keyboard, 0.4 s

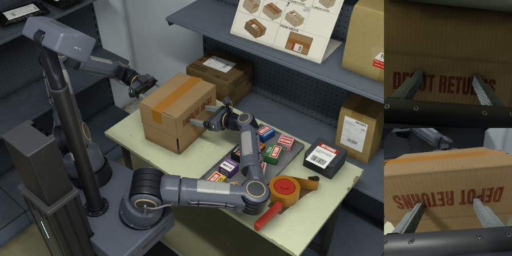R -22 1086 1321, -77 24 59, 61 0 79, 90. L -196 1088 1452, 77 24 -59, 60 0 80, 90. Base. Camera 1218, -3 66 75, 100 5 0

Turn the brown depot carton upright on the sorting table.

R> a3 r3 w3 L> d3 r3 s3 k1
